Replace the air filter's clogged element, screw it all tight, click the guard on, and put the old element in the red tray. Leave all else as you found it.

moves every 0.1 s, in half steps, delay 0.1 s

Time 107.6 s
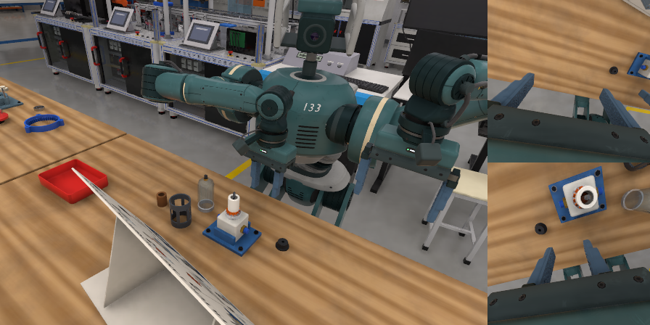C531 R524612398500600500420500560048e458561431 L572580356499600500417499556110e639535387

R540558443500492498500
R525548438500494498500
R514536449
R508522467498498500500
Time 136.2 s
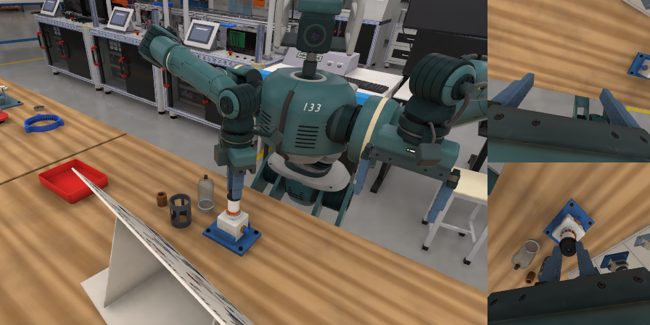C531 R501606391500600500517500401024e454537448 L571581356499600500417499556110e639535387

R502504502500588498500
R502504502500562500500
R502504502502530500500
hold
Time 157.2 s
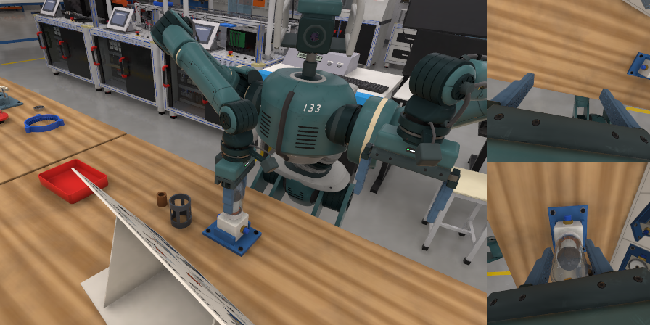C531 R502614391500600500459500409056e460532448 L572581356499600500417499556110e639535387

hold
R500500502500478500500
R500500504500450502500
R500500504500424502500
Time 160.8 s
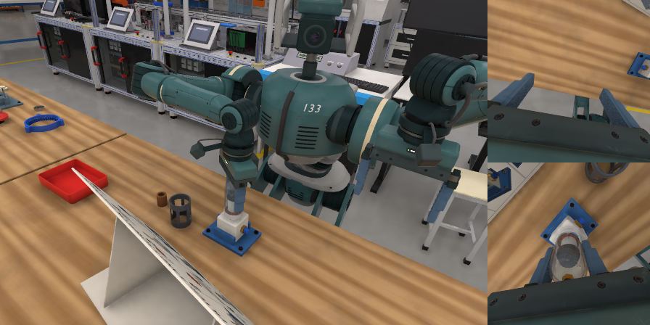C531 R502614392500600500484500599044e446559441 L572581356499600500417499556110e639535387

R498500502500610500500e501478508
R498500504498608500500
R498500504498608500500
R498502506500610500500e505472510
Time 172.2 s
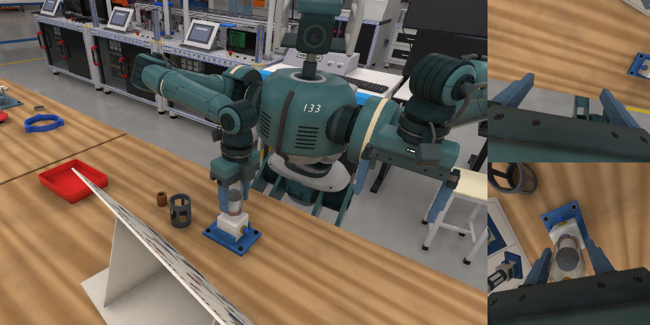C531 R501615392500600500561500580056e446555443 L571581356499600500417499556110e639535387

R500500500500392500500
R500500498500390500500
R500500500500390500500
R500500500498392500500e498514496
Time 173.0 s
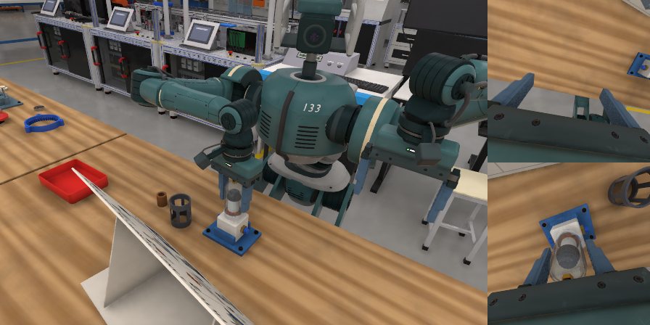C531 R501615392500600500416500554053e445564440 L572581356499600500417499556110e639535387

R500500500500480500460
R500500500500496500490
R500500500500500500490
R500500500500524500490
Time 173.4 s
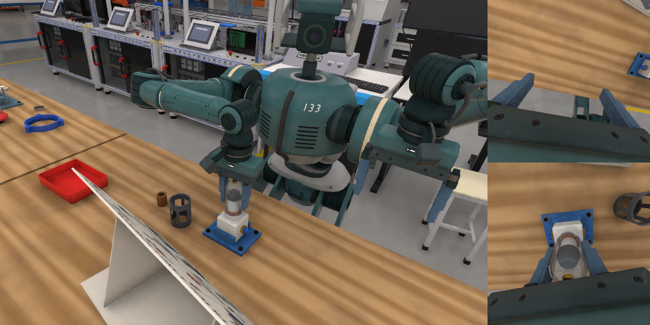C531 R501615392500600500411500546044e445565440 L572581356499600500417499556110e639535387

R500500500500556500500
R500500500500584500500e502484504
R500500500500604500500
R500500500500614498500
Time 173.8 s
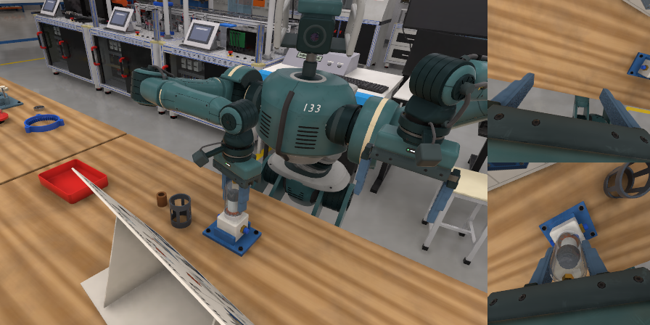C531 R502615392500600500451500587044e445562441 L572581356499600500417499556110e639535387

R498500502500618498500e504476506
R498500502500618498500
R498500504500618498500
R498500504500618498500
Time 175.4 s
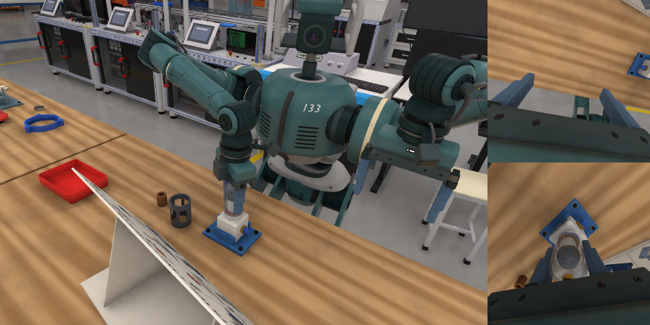C531 R501615391500600500534500406044e453542446 L571581356499600500417499556110e639535387

R504502506500546500500
R504502506500530500500
R504502504500512500500
hold
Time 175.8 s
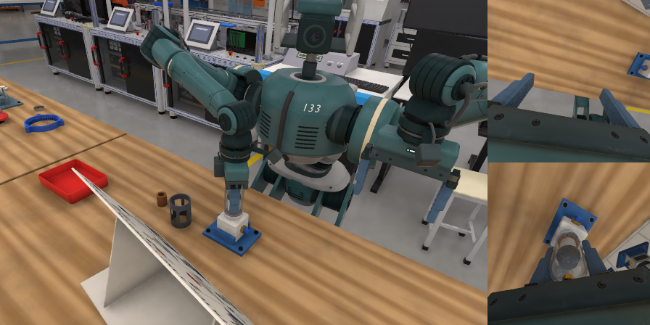C531 R501615391500600500511500401044e454540446 L571581356499600500417499556110e639535387

hold
R504502504500522500500
R504502504500544500500
R504502504500554500500
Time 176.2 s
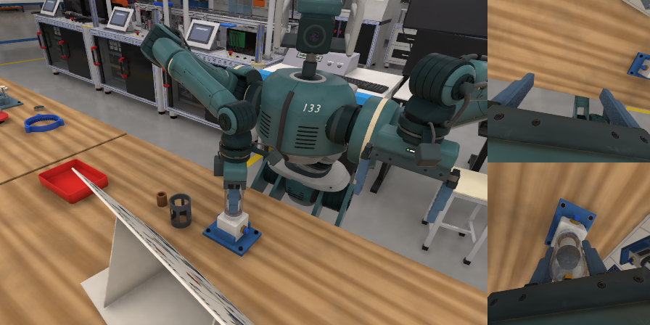C531 R501615391500600500494500400044e455539446 L571581356499600500417499556110e639535387

R504502504500552500500
R504502504500532500500
R504502504500512500500
hold
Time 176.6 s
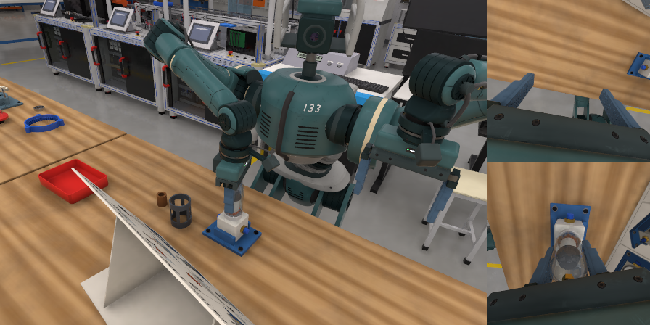C531 R501615391500600500470500404044e456537447 L571581356499600500417499556110e639535387

hold
R504502502500510500500
R504502502500518500500
R504502502500514500500
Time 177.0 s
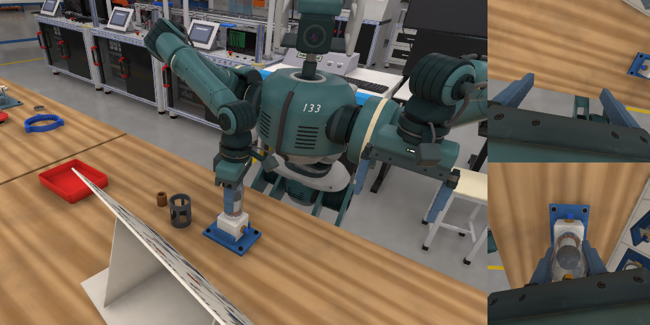C531 R501615391500600500464500407044e457536447 L571581356499600500417499556110e639535387

hold
hold
R500500500500500500500
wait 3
R500500500500500500514
R500500500500500500512
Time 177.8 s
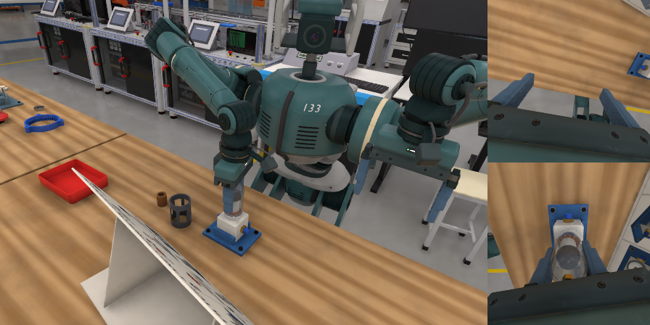C531 R501615391500600500463500407044e457536447 L572581356499600500417499556110e639535387

hold
hold
R500500500500498500500
R502500502500476500500
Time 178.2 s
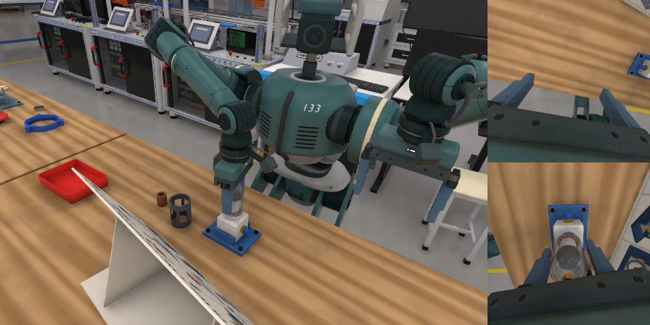C531 R501615391500600500463500407056e457536447 L571581356499600500417499556110e639535387

R504502502500448500500
R504502502500418500500
R502500500500398500500
R500500500500390500500
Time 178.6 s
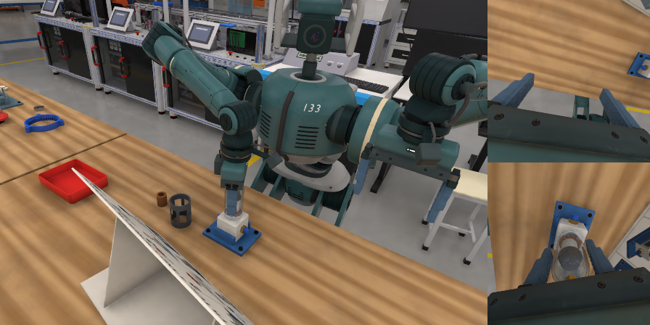C531 R502615392500600500508500400056e453541446 L572581356499600500417499556110e639535387

R500500500500390500500
R500500500500388500500
R500500498498388500500
R500500498498388500500e488522495
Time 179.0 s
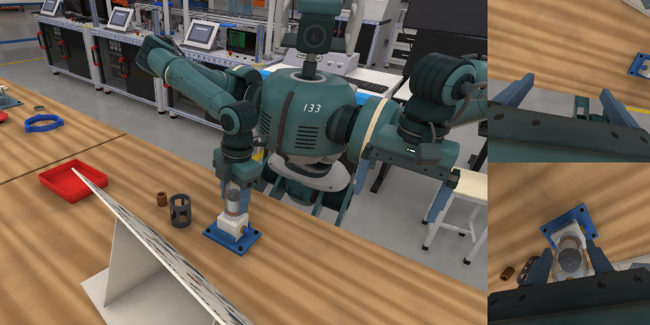C531 R501615392500600500580500439056e449548444 L572581356499600500417499556110e639535387

R500500500500388500500
R500500500500388500500
R500500500500390500500
R500500500500390500500
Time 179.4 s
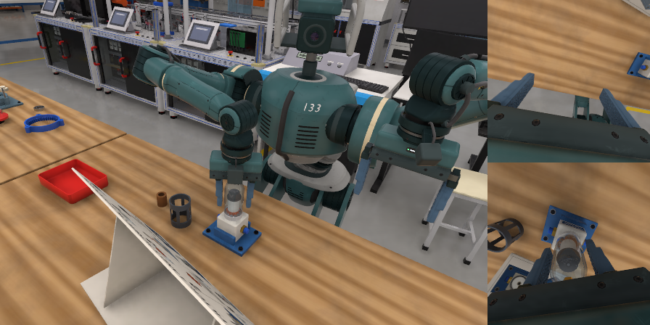C531 R501615392500600500598500519056e447553443 L571581356499600500417499556110e639535387

R500500500500388500500
R500500500500388500500e496518496
R500500500500390500500
R500500500500402500500
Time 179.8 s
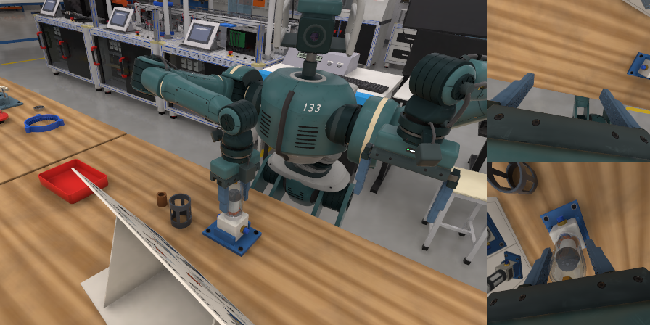C531 R501615392500600500552500585056e446558442 L571581356499600500417499556110e639535387

R500500500500418500460
R500500500500450500460
R502500500500480500460
hold
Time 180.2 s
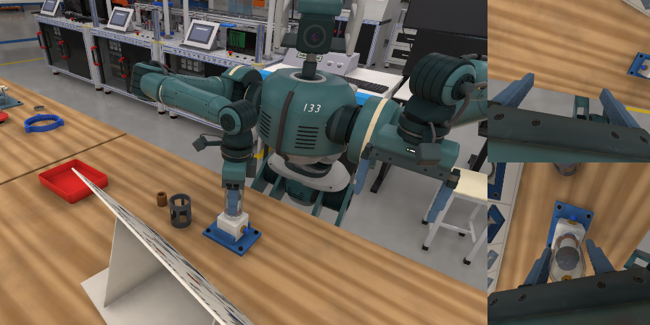C531 R501615392500600500505500600056e445560441 L571581356499600500417499556110e639535387

R500500500
hold
R500500500500502500460
R500500504500500500490
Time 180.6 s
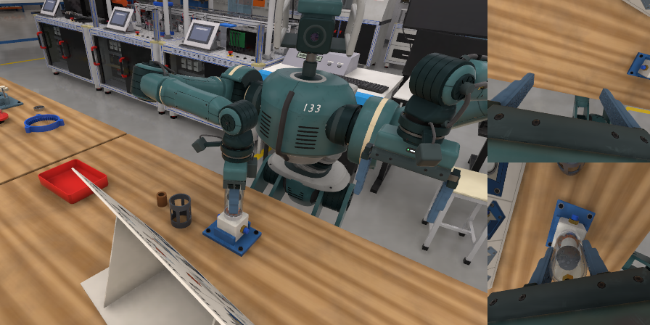C531 R501615391500600500504500600044e445560441 L572581356499600500417499556110e639535387

R500500504500502500490
R500500504500508500490
R500500504500518500500
R500500504500518500500
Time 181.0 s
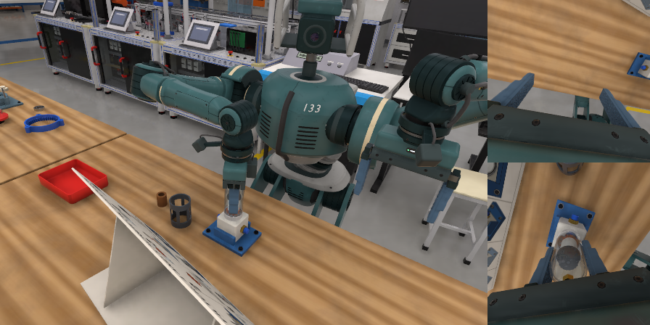C531 R502615391500600500507500600044e445560441 L572581356499600500417499556110e639535387

hold
hold
R500500502500500500500
hold
hold
hold
R500500500
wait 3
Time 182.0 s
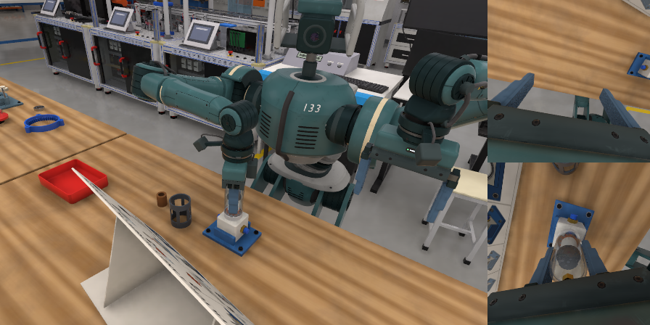C531 R502615391500600500510500599044e446560441 L571581356499600500417499556110e639535387

hold
R500500500500500500522
hold
hold
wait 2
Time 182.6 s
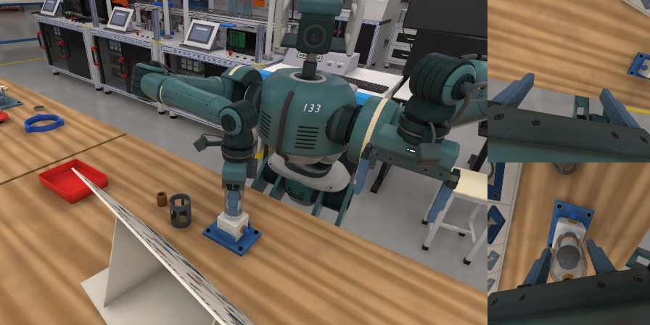C531 R502615391500600500510500599066e446560441 L571581356499600500417499556110e639535387

hold
R500492502
R498474502500496500500
R498450502500486500500
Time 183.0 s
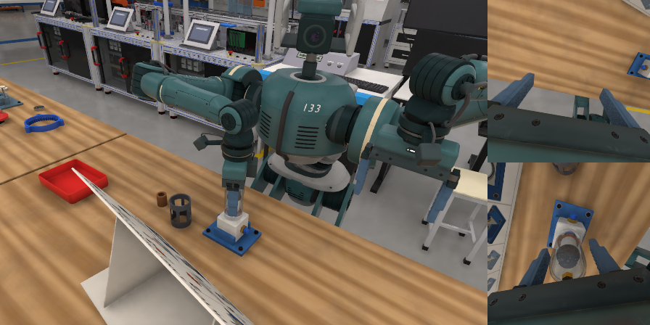C531 R502612392500600500509500600066e446559441 L571581356499600500417499556110e639535387

R498426502500474502500
R492416503500466502503
R475416506500460500500
R451436513500456500500
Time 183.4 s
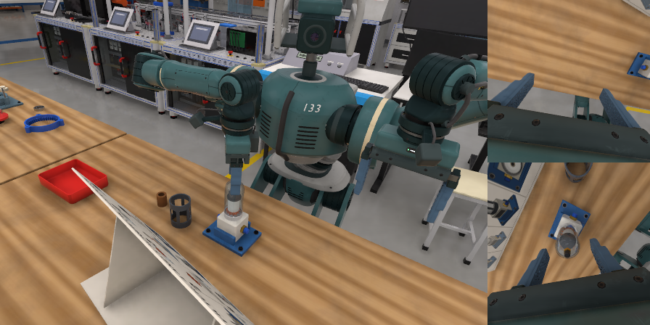C531 R499595392500600500485500599069e446553444 L572581356499600500417499556110e639535387

R424466523500456500500e460500547
R410496528500458500504e450508561
R406518527500456500500e450522559
R414538526500452502500e452538553
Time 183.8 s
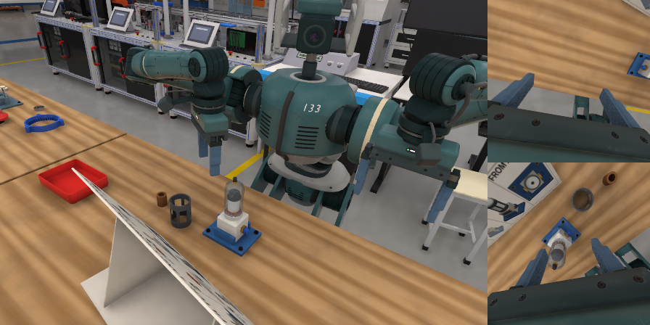C531 R481593398501600500453501588073e436555456 L571580356499600500417499556110e639535387

R428562521502448502500e459548545
R447576516502450500500
R467582510500456500500
R482576505500464502500
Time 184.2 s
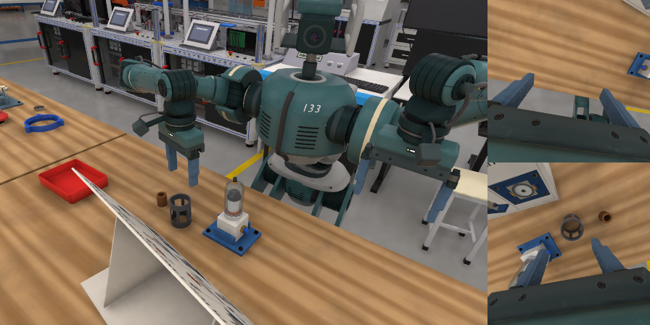C531 R469608402500600500425500566073e429566464 L571581356499600500417499556110e639535387

R492560503500474502500
R498538502500484500500
R500516500
hold
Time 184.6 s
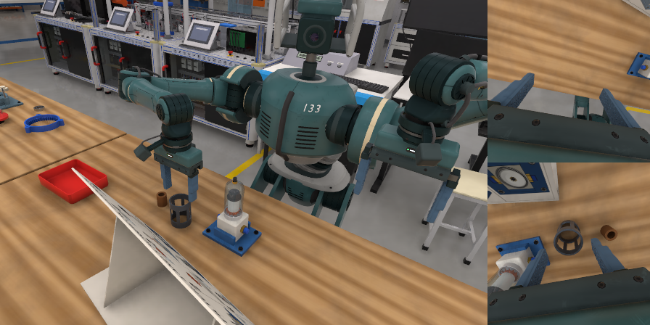C531 R468617402500600500417500555073e427571465 L571580356499600500417499556110e639535387

hold
R500500500
R500508500
R500522500
R500538500
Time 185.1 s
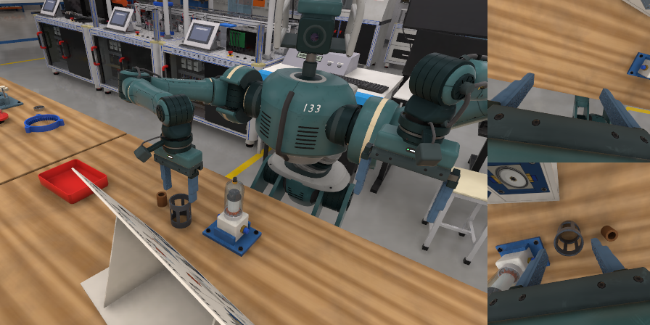C531 R468618402500600500417500555073e427572464 L572581356499600500417499556110e639535387

R500550500
R500552500
R500542500
R500528500
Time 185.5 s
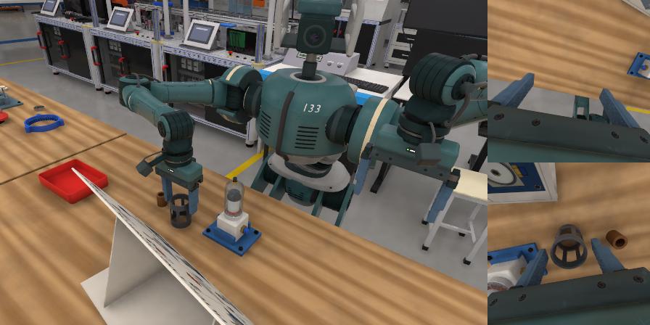C531 R468629402500600501417500555073e427577465 L571581356499600500417499556110e639535387

R500512500
hold
hold
R500500500500500500460
R500500500500500500460
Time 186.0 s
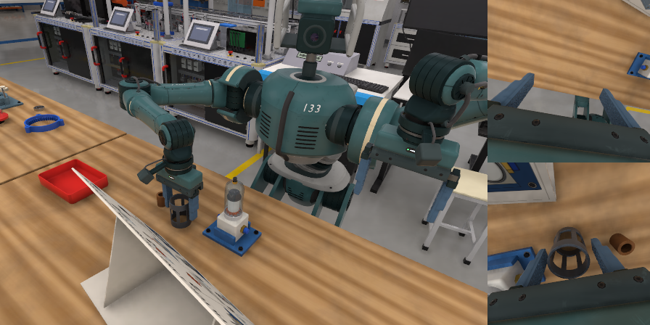C531 R468631402500600500417500555073e427578465 L571581356499600500417499556110e639535387

R500500500500500500460
R500500500500500500460
R500500500500500500460
R500500500500500500490
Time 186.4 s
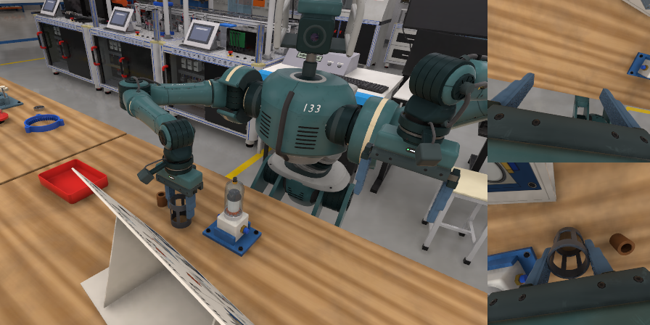C531 R468631402500600500417500555053e427578465 L571581356499600500417499556110e639535387

R500500500500500500490
R500500500500500500490
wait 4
R500478500
R500454500e500472504
R502430500
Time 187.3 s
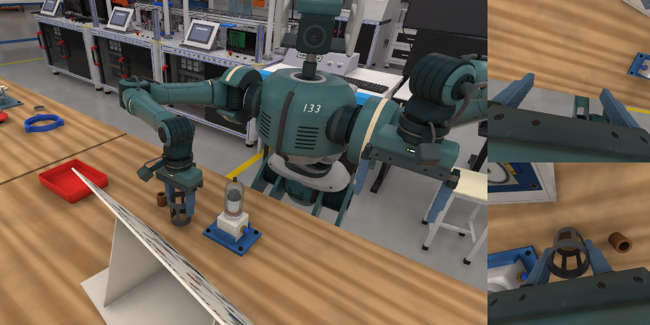C531 R468626402500600500417500555053e427575465 L571580356499600500417499556110e639535387

R504416498
R508404497
R512398497
R518398495e521444483
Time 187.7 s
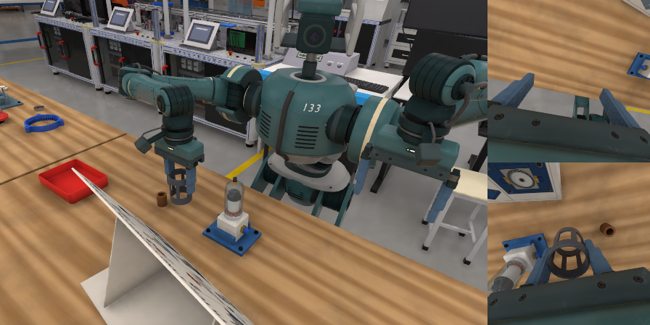C531 R469609402500600500417500555053e428569464 L571581356499600500417499556110e639535387

R527402492e529426486
R541408487e538424479
R555418484e548424475
R572438477e553438466
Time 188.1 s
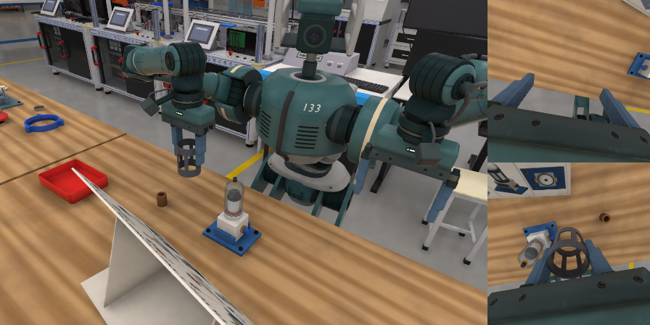C531 R478586399500600500417500555053e437550459 L571581356499600500417499556110e639535387

R586460474e555458454
R590486472e554476448
R584508476e548488451
R559522482
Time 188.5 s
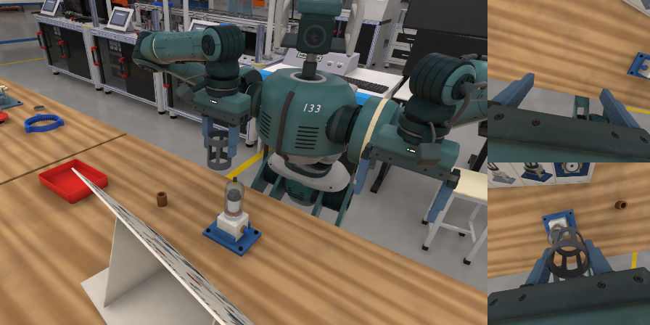C531 R497582393500600500417500555053e449543448 L572580356499600500417499556110e639535387

R533526490
R514518497
R504508498
hold
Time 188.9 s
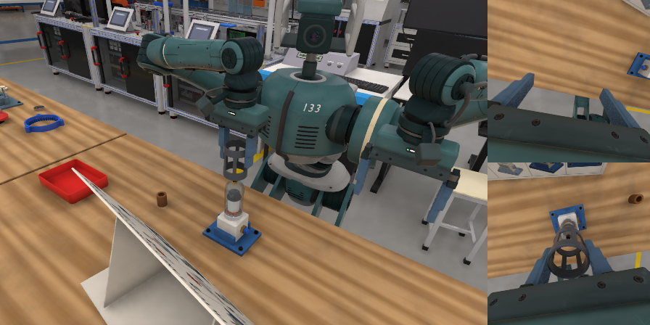C531 R501585392500600500417500555053e451544445 L571581356499600500417499556110e639535387

hold
R500520502
R500542502
R500560500
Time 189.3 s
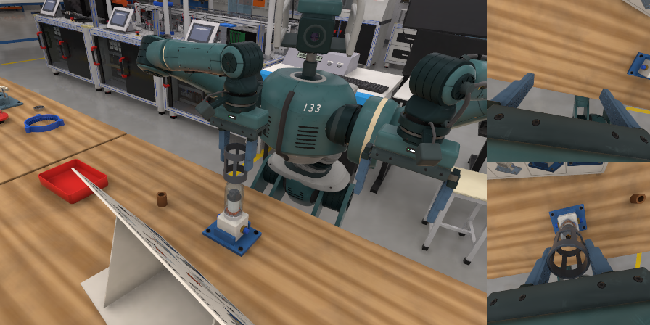C531 R501590392500600500417500555053e450547445 L572581356499600500417499556110e639535387

R500568500
R500572500
R500572500e490526495
R500562500
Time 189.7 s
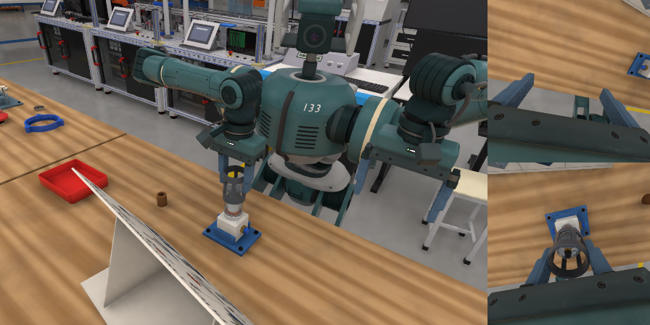C531 R501606392500600500417500555053e447553443 L571581356499600500417499556110e639535387

R500548500
R500534500
R500522502
R500516500
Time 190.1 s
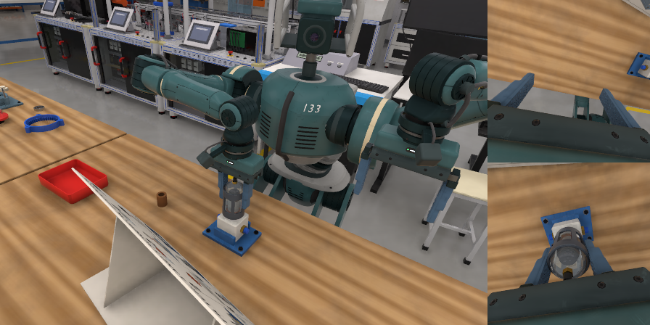C531 R501614392500600500417500555053e446557442 L571581356499600500417499556110e639535387

R500516500
R500512502
hold
hold
R500502502
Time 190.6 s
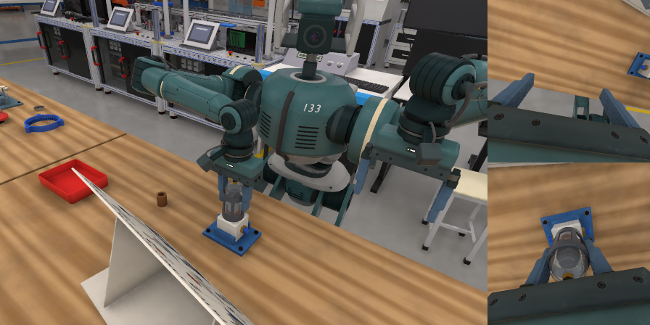C531 R501614392500600500417500555053e446557442 L572581356499600500417499556110e639535387

R500496502
R500494502
hold
hold
R500500500
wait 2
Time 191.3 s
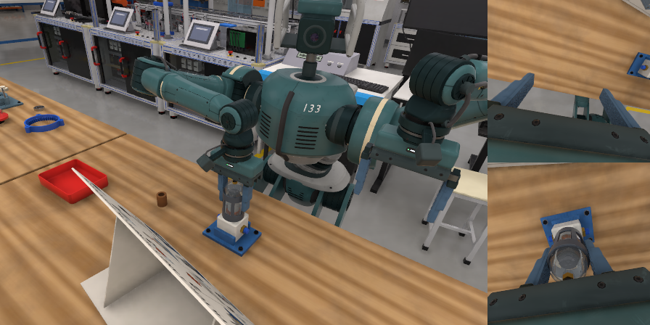C531 R501614392500600500417500555053e446557442 L571580356499600500417499556110e639535387

hold
R500500502500500500521
hold
hold
hold
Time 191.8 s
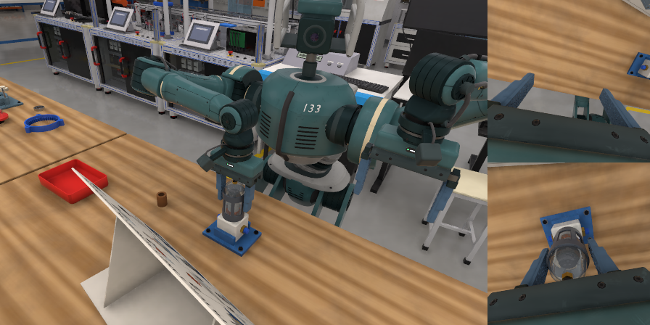C531 R501614392500600500417500555071e446557442 L571581356499600500417499556110e639535387

hold
hold
R500490500
R500470500
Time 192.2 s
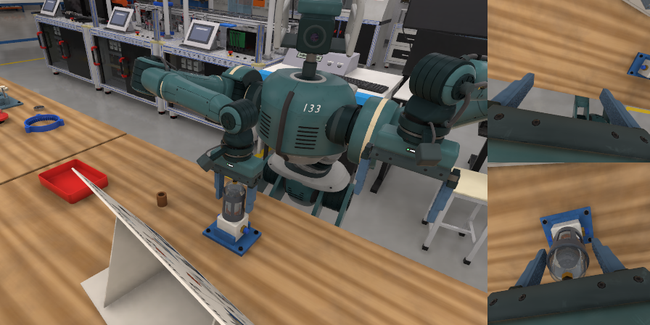C531 R501614392500600500417500555074e446557442 L571581356499600500417499556110e639535387

R500446500
R500424500
R494410504500500500494
R481412511
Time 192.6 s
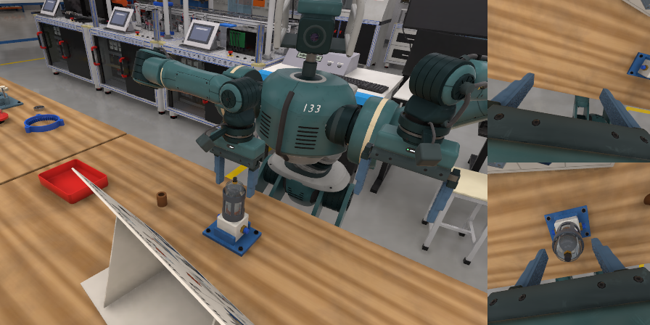C531 R501598392500600500417500555072e447551444 L572581356499600500417499556110e639535387

R460434521502500500490
R437482534e460496551
R421524540500500500497
R417546544
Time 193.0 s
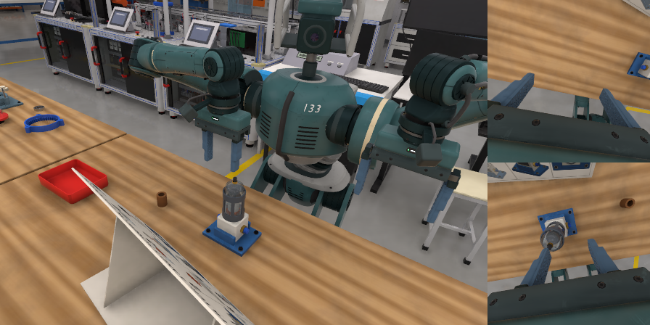C531 R489593399500600500417500555059e440550455 L572581356499600500417499556110e639535387

R419554542500500500496
R423558543
R423560541502500500497
R423558541e465536570
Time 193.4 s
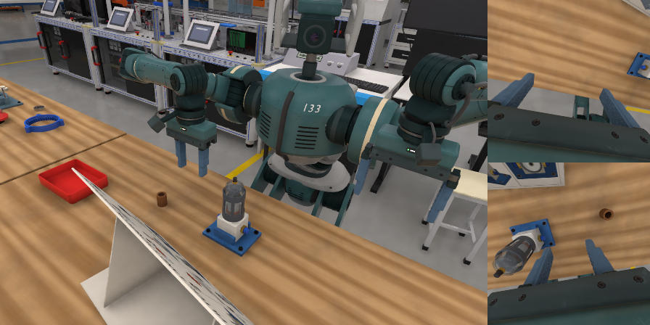C531 R473603407500600500417501555052e431557466 L571581356499600500417499556110e639535387

R425558541500500502497
R429554539
R438548532500500500500
R452538525
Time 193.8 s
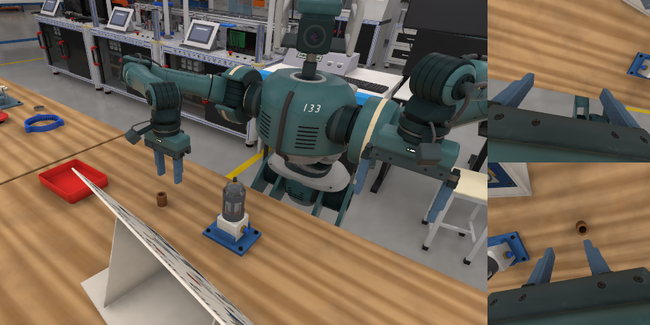C531 R456617417500600500417500555049e423567484 L571580356499600500417499556110e639535387

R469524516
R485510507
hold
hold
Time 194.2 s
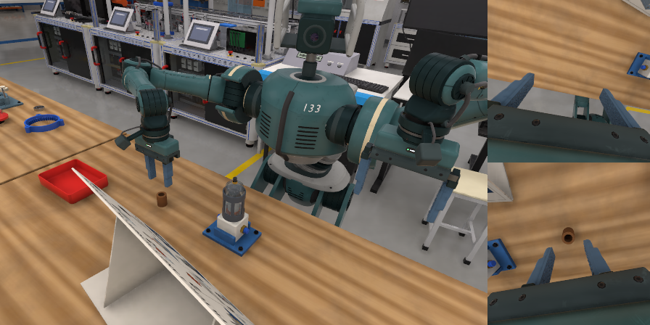C531 R451620419500600500417500555049e422570488 L572581356499600500417499556110e639535387

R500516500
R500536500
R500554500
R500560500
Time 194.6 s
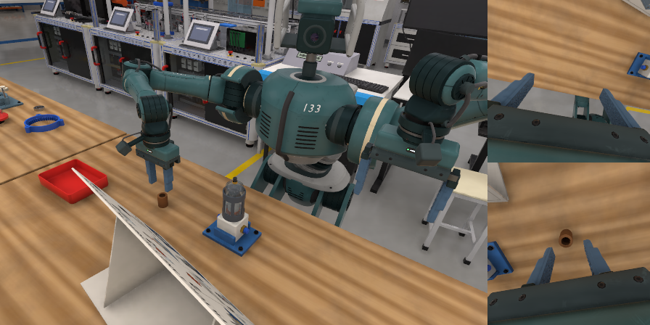C531 R451627419500600500417500555049e422572488 L571581356499600500417499556110e639535387

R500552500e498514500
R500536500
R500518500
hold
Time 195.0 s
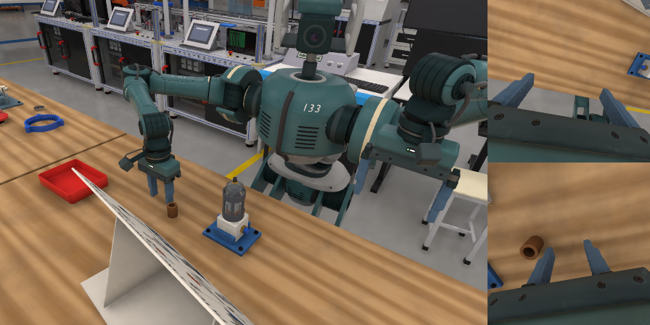C531 R451636419500600500417500555049e422575487 L571581356499600500417499556110e639535387

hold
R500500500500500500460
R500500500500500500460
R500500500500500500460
